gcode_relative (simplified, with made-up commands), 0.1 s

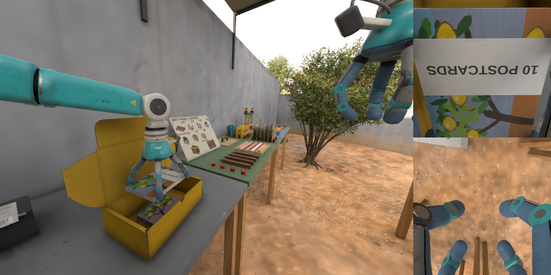R 369 -252 320, 1 1 -100, 79 -61 0, 50, tips 0 -32 123, 31 0 123, 0 32 123, -32 0 123. L 544 138 117, 0 0 -100, 31 -95 0, 126, tips 0 81 118, 81 0 118, 0 -80 118, -81 0 118. Base. Head 0 12. Camera 170 0 327, 98 0 -21, 0 -100 0

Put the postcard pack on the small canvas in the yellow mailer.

T1 G91 G1 X0.0 Y0.0 Z0.0 A0.0 B0.0 C0.0 S49.8
T2 G91 G1 X1.2 Y-0.1 Z-0.7
